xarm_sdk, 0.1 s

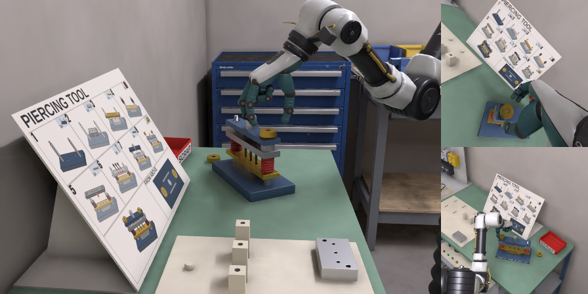R 544 -301 1030, 0 0 -100, 88 -48 0, 51, tips 15 14 124, 24 80 126, 6 81 126, -10 40 66, -21 39 59. Base. Camera 1125 381 1263, -53 -79 -31, -83 56 -2
arm.set_servo_cartesian([544.2, -301.0, 1029.9, -179.8, 0.0, 61.1])
arm.set_gripper_position(455)
arm.move_thumb(14.8, 13.7, 124.3)
arm.move_index(23.8, 79.6, 125.6)
arm.move_middle(6.2, 80.5, 125.7)
arm.move_ring(-9.7, 40.1, 65.9)
arm.move_little(-21.4, 38.8, 59.5)
base.move(0.0, 0.0, 0.0)

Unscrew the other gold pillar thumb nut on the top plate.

arm.set_servo_cartesian([545.4, -302.2, 1016.1, -179.7, 0.0, 61.1])
arm.set_gripper_position(453)
arm.move_thumb(14.9, 13.1, 124.4)
arm.move_index(23.8, 80.3, 125.6)
arm.move_middle(6.1, 81.0, 125.7)
arm.move_ring(-9.7, 40.1, 65.0)
arm.move_little(-21.1, 39.3, 59.1)
base.move(0.2, 0.2, 0.0)
